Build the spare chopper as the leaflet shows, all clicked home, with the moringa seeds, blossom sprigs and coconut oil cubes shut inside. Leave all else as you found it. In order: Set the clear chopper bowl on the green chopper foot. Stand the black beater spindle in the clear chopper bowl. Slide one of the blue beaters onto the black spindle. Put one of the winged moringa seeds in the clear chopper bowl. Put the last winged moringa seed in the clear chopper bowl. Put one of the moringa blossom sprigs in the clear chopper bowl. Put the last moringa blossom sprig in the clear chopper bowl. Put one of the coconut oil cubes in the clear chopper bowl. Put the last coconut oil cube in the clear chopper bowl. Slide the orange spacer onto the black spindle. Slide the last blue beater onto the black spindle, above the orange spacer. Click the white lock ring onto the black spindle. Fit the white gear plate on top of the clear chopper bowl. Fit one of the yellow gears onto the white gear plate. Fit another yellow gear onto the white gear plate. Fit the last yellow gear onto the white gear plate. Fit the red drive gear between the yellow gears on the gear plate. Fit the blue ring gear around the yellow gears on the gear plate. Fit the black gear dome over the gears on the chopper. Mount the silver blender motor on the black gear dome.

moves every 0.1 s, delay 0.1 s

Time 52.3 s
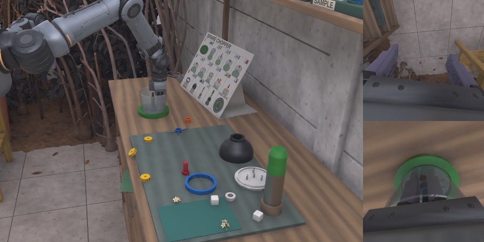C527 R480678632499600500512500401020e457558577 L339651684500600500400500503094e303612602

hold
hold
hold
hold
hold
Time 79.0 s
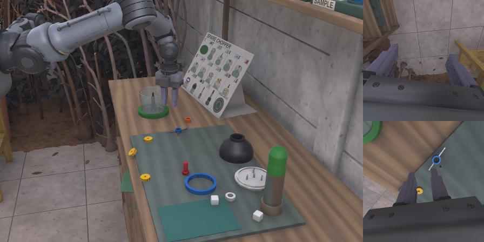C527 R493653582500600500593500463030e472551518 L339651684500600500400500503094e303613602

R515502447500494500500
R515502448500494500500
R516501448500494500500
R516501448500494500500
R516501448499494500500
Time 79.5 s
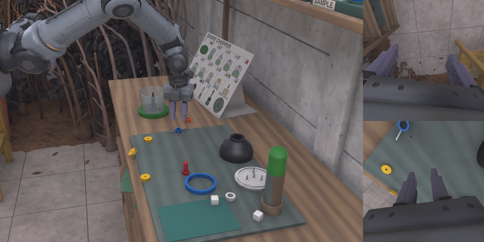C527 R502654553500600500597500474030e464540504 L339651684500600500400500503094e303613602

R515501448499494500500
R516501449500494500500
R516502449500493500500e493498486
R516502449500493500500
R515501449500494500500
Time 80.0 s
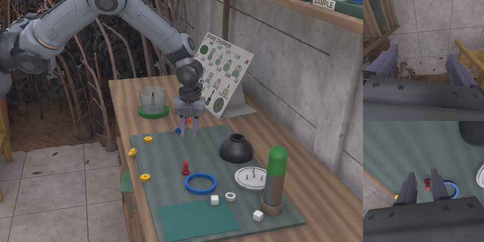C527 R511655524500600500599500486030e458537496 L339651684500600500400500503094e303612602

R515501448500494500500
R515502448500494500500
R516502449500494500500
R516501449500494500500
R515501449499494499500e503512491
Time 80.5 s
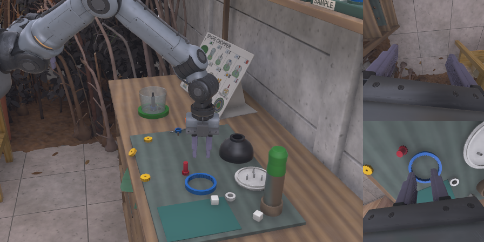C527 R521656492499600500600501499030e458539492 L339651684500600500400500503094e303612602

R514502452499494499500
R512505460500495500500
R510508470500497500500
R506512483500498500500
R502514493
